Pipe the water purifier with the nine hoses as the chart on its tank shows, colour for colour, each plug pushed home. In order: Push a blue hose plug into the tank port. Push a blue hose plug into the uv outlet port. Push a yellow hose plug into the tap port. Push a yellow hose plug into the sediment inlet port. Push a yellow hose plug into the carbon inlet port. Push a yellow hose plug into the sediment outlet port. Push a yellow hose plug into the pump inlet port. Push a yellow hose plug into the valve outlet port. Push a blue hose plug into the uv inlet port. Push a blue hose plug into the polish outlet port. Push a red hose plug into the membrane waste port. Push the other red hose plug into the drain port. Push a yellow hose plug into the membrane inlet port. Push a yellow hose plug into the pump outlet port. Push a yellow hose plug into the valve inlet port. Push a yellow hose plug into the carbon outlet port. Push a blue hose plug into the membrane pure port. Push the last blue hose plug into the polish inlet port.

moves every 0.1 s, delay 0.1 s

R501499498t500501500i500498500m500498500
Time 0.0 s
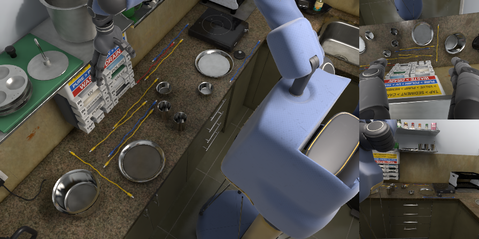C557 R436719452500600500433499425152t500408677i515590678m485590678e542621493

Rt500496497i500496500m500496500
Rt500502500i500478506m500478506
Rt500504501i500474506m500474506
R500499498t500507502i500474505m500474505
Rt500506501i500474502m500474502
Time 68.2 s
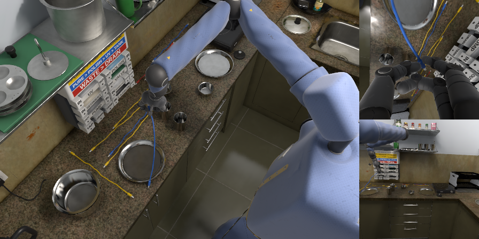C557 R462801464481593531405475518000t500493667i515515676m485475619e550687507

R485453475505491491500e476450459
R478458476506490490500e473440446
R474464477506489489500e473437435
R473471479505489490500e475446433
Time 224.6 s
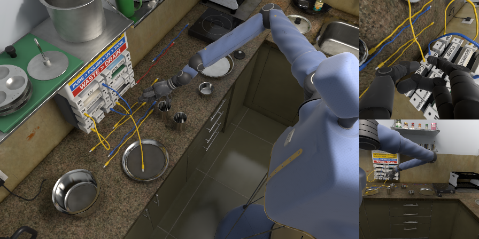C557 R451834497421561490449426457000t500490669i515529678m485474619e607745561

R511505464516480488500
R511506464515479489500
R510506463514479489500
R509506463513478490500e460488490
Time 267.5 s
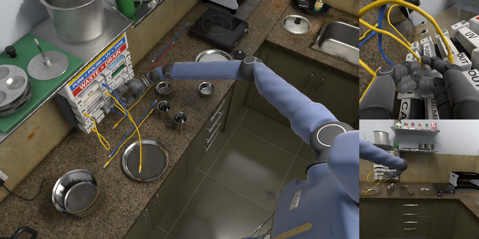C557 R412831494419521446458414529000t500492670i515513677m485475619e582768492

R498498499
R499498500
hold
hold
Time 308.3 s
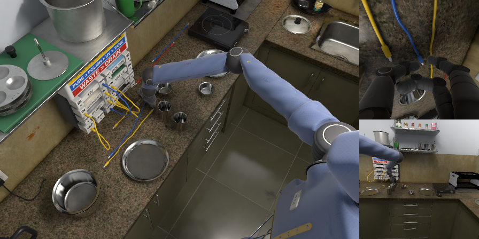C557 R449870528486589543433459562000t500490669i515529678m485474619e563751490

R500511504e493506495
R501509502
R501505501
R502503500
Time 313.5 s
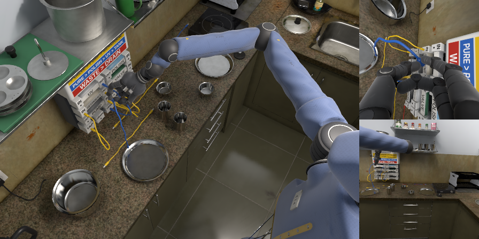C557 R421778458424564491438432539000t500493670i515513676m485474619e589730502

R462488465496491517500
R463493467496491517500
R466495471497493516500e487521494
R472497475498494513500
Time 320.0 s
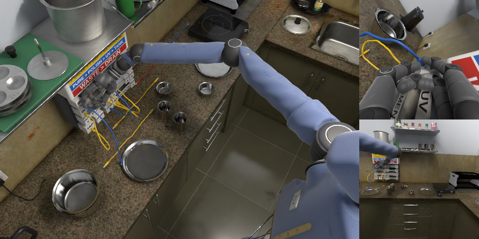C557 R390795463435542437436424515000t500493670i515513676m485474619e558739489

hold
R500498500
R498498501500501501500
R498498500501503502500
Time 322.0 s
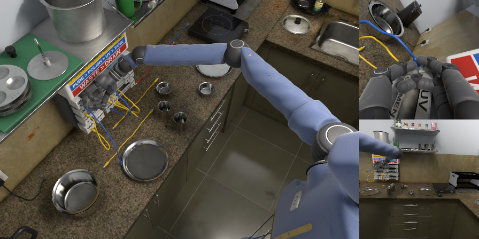C557 R389795464430541442440422516000t500483669i515503673m485474619e560741490

hold
R502496500
R505496497
R508496495m500500498
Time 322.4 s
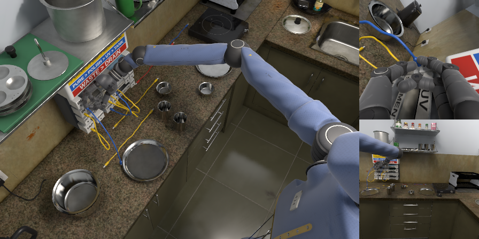C557 R389795464430541442440422517000t500484669i515504673m485476621e561741491

R510496492m500498495
R512496491m500497496
R511497492m500499499
R507498495m500500501
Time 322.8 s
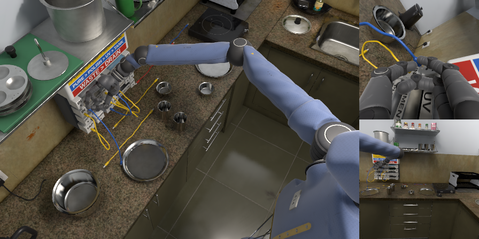C557 R393795461431542441439422516000t500484669i515504673m485474618e565741493

hold
hold
hold
hold
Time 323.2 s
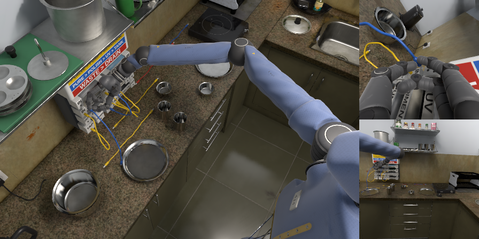C557 R394795461431542440439423516000t500484669i515504673m485475619e565741493

hold
hold
hold
hold
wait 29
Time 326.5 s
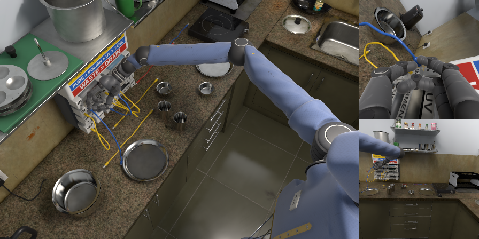C557 R394795461431542440439423516000t500484669i515504673m485475619e565741493

R505498496
R511499493
R520501491500501498500e515500506
R527503491500502496500e519497509
R531503490501503494500
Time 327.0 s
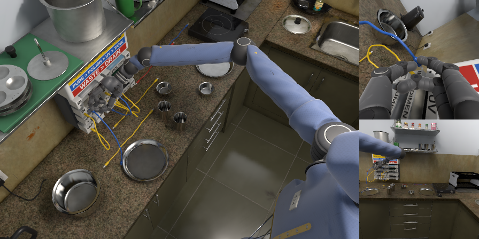C557 R399796459431543441438424517000t500484669i515504673m485475619e572740496

R533506490501503493500
R538507489501503492500
R544510488501504491500
R550511488502506489500e533492511
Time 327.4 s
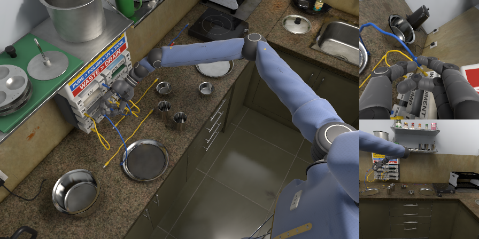C557 R414799455433551446431430519000t500484669i515504673m485475619e585739500

R553513489502507488500e533490510
R554514492502508486500
R553518495503509485500
R548521498504511485500
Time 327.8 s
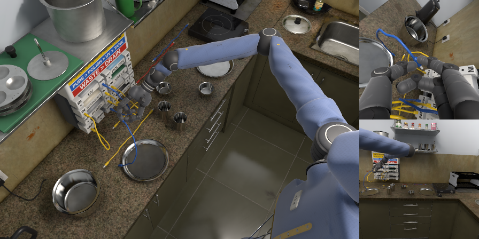C557 R436806451438564455422443526000t500484669i515504673m485475619e600735504

R545524502504512484500
R539526507504513484500
R534528513505514484500e503495501
R526531517505515485500
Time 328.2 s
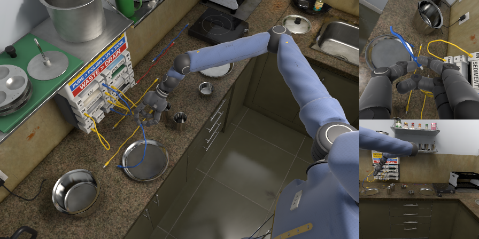C557 R454817454446578470418458539000t500484669i515504673m485475619e606734505

R518532522506515485500
R511534526507516486500
R505536529507516487500
R500538532507516489500
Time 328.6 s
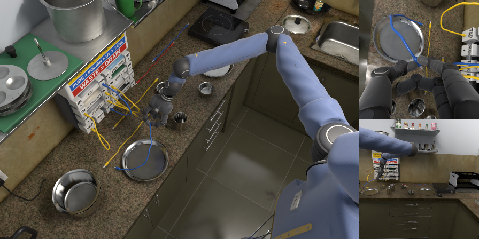C557 R462832465457589487421470554000t500484669i515504673m485475619e600735504

R495539534508516490500e467508492
R491539534508515491500e463509490
R489540533508514492500e461512488
R489541530507512494500e465516488
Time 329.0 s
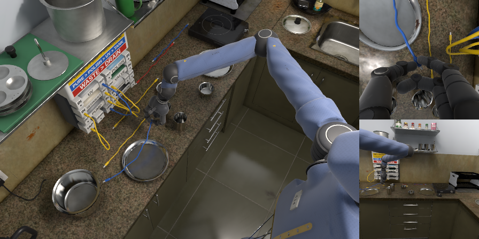C557 R460849479469595503431475568000t500484669i515504673m485475619e586739501

R490536525507510496500
R492530520506508497500
R493524515505507498500
R495520512504506498500
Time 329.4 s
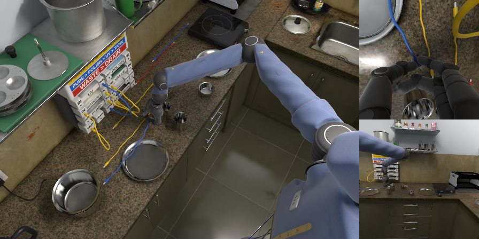C557 R456864490476596514439474574000t500484669i515504673m485475619e576745497

R496518509503504498500
R497514506502503499500
R499510502
R500504500
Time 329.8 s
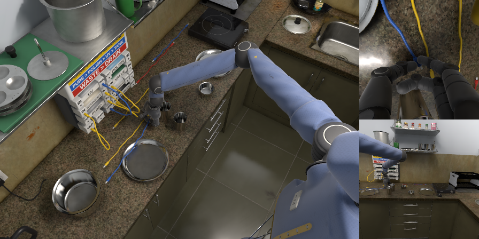C557 R455872494480596519442473577000t500484669i515504673m485475619e572748494

hold
hold
hold
hold
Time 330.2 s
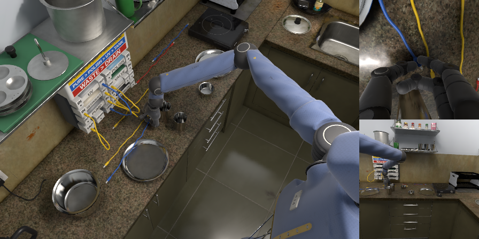C557 R455873494480596519442473577000t500484669i515504673m485475619e572748494

hold
Rt500504497i500503503
Rt500484500i500516503
Rt500481501
Ri500514501
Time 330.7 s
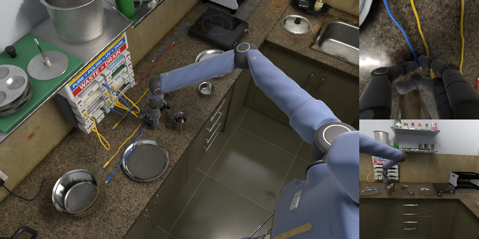C557 R454873494480596519442473577000t500477669i515513676m485475619e572748494

Rt500500501i500517502
Rt500508500i500518502
Rt500509499i500517501
hold
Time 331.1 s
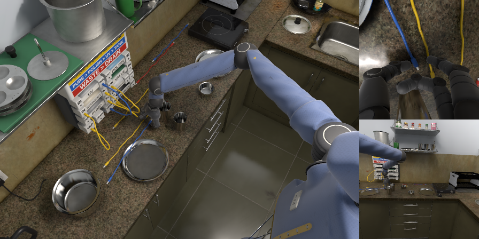C557 R454873494480596519442473577008t500473670i515533678m485475619e572748494

Rt500503500i500505500
Rt500502500
hold
hold
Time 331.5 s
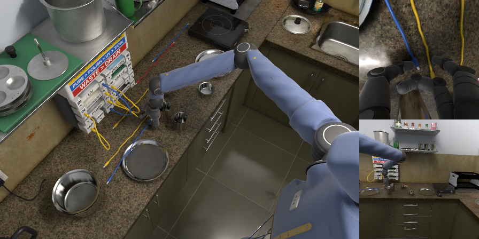C557 R454873494480596519442473577008t500477670i515540678m485475619e572748494

hold
R502495498501500500500
R502492496502500500500
R504490493506501498500e491495497
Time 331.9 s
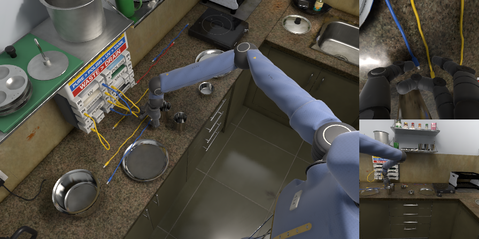C557 R455871493479596520442472577007t500477669i515540678m485475619e572748495

R505490490508502497500
R505492488509503497500
R505495489508503497500
R504496492507502498500
